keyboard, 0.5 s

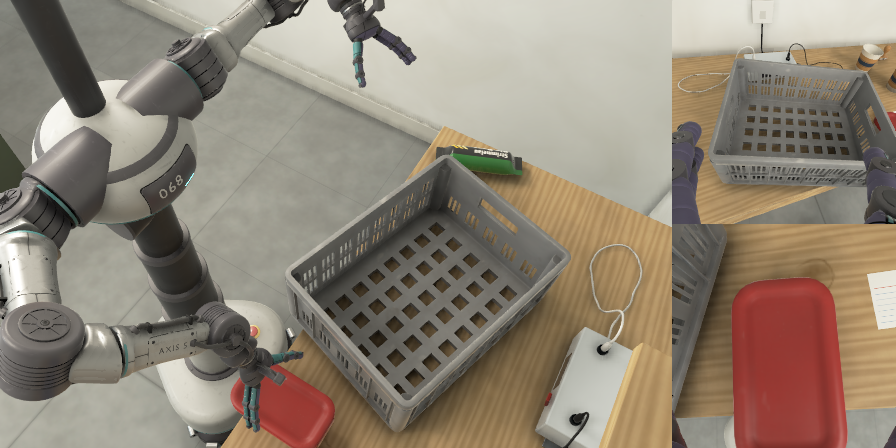R -82 886 254, 40 89 -24, -52 0 -86, 83, tips 0 -64 87, 8 63 88, -8 63 88. L 84 631 690, 50 52 -70, -79 -6 -61, 83, tips 0 50 96, 8 -49 97, -8 -49 97. Camera 1016, 1 84 54, 100 -1 0

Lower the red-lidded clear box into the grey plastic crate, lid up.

R> d1 f58 w1 e1
